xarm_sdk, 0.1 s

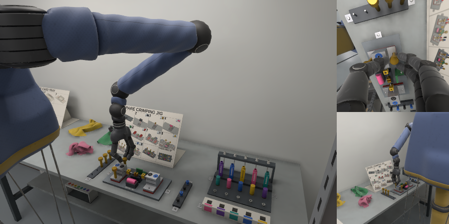R 488 -154 901, 0 -1 -100, 96 -29 0, 18, tips 0 -20 177, 15 21 178, -15 20 179. Base. Camera -276 -783 1543, 83 40 -38, 42 -91 -3
arm.set_servo_cartesian([487.6, -154.3, 900.8, -180.0, 0.4, 73.4])
arm.set_gripper_position(103)
arm.move_thumb(0.0, -20.3, 176.9)
arm.move_index(15.2, 21.0, 177.8)
arm.move_middle(-15.2, 20.4, 178.5)
base.move(0.0, 0.0, 0.0)

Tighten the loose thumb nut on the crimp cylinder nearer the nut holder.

arm.set_servo_cartesian([487.9, -153.3, 900.7, -179.9, 0.3, 58.9])
arm.set_gripper_position(70)
arm.move_thumb(0.0, -14.3, 174.9)
arm.move_index(15.2, 17.0, 176.8)
arm.move_middle(-15.2, 15.4, 176.5)
